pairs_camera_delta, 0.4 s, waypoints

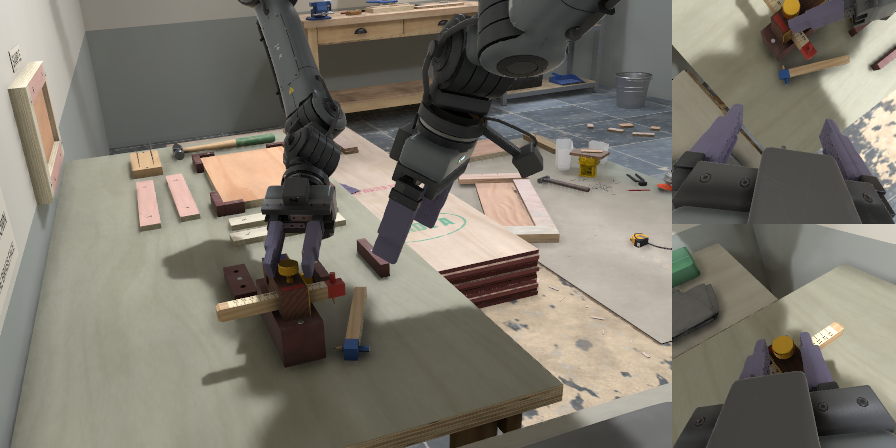R -61 52 830, -12 75 -65, -99 0 17, 39. L 81 8 728, -26 81 53, 50 -36 79, 94. Base. Camera 482, -6 -92 -38

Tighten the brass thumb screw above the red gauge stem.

R: position x=+1 y=-5 z=+5 rotation rx=+0.1 ry=-0.4 rz=+0.4 grip=+3 | base forward=+0 left=+0 turn_left=+0.0
